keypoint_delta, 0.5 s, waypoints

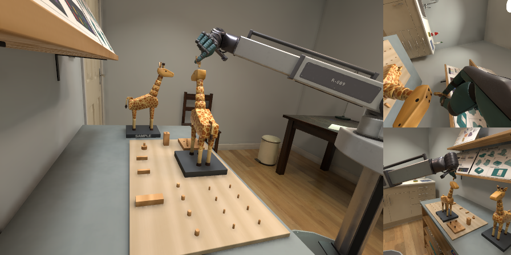R 20 -39 754, -58 69 -44, 22 -38 -90, 0, tips 16 39 121, 18 54 121, 7 33 70, -8 28 64, -17 31 56. Camera 354, 3 28 96, 100 -10 0

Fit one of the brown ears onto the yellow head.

R501504498500501506498500505t502511496i501490496m500500500r500500499l501500501
